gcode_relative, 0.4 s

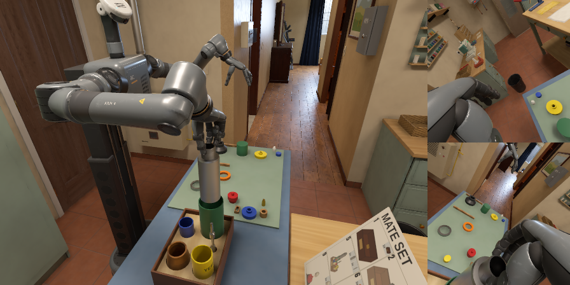R 500 -465 369, 0 4 -100, 35 94 3, 31, tips 16 22 123, 26 69 125, 6 69 124, -13 42 57. L 567 215 376, 0 0 -100, -100 0 0, 96, tips 17 13 122, 29 -106 123, 6 -107 125, -18 -107 121. Base. Camera 589 -1010 663, -12 88 -46, 99 11 -4

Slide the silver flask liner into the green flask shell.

T1 G91 G1 X1.2 Y-0.2 Z-46.4 A0.0 B0.0 C0.0 S16.3
